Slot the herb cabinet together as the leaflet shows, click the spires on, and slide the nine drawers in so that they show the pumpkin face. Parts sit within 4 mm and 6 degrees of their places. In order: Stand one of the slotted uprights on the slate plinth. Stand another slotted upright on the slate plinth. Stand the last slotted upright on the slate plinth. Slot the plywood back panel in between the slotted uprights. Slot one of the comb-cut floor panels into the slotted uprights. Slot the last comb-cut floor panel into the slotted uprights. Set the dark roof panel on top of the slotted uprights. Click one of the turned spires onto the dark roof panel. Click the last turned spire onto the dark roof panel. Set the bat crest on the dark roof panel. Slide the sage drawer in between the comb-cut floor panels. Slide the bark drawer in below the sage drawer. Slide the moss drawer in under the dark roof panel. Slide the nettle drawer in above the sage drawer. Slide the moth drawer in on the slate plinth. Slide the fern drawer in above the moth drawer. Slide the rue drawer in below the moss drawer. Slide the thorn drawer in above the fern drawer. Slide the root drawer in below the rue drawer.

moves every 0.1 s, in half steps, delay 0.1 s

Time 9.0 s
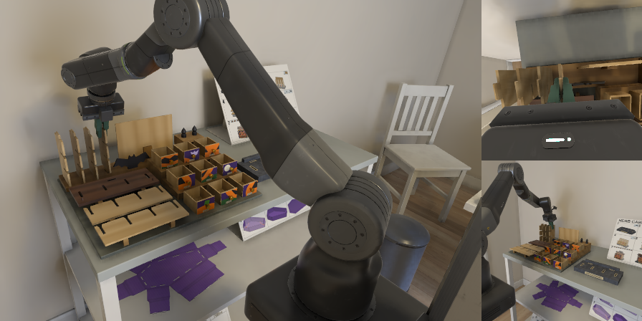C527 R402601479479594527579500562004e480511407

R522456473
R535450462
R549442451
R562436448
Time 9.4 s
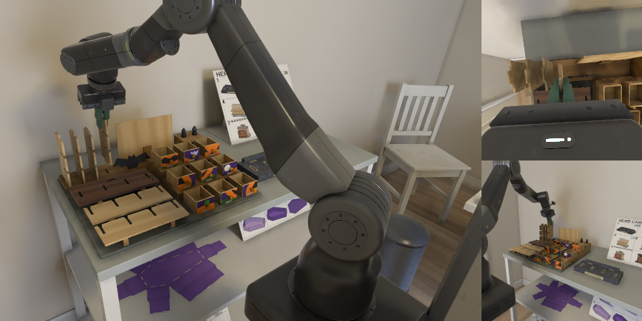C527 R406592474479594527579500562004e485503402

R581444463
R598458484
R605478510
R606490526
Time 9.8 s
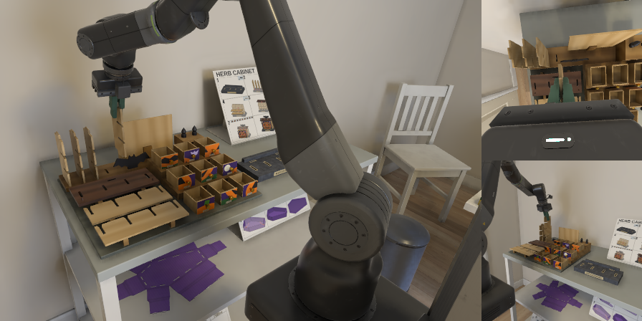C527 R422581466479594528579500562004e500490395

R606498535
R606498538
R607498536
R606498535
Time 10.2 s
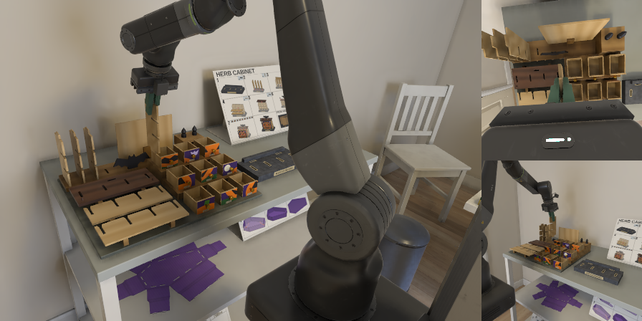C527 R442580472479594527579500562004e513484395

R605498537
R605500537
R605498537
R606498535
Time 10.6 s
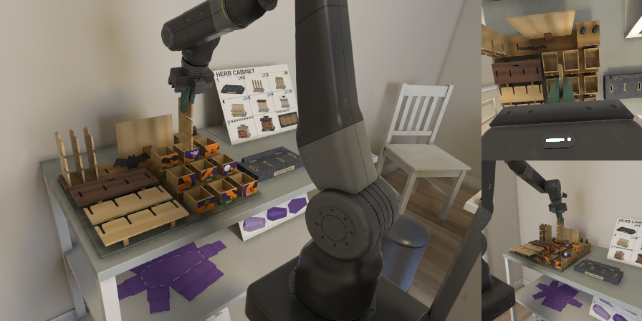C527 R467580481478594527579500562004e523481396

R606498535
R605500537
R602500538
R602502538
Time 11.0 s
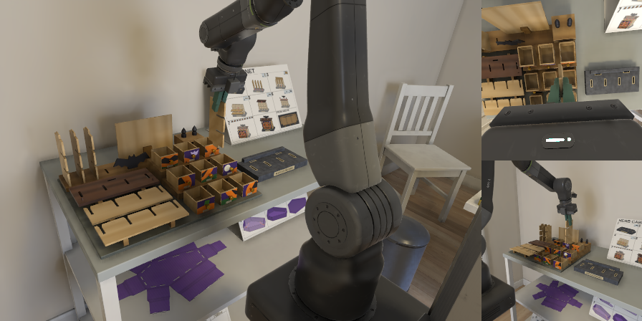C527 R489580489478594527579500562004e531479397

R602506542
R599510548
R596514550
R592520553
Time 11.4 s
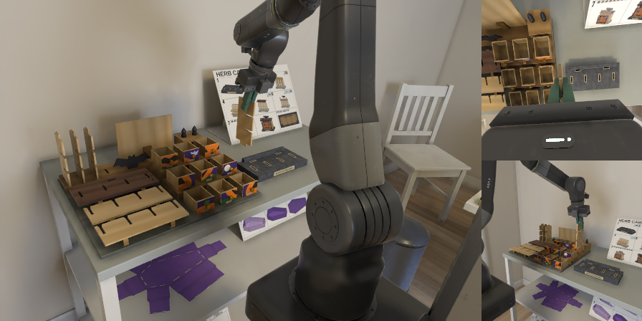C527 R511581498478594527579500562004e537480403

R590522556
R589524558
R588524557
R588522556
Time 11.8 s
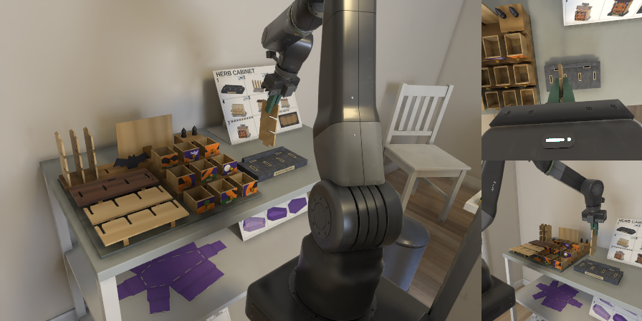C527 R530586511478594527579500562004e542484414

R585522554
R580522549
R564522541
R547524530
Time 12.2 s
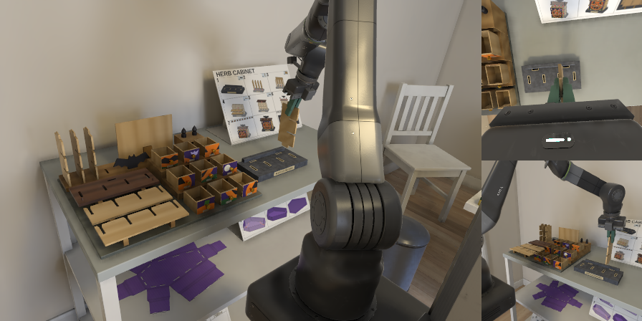C527 R548591523479594527579500562004e549491426

R529532517
R516536508
R506524501
hold
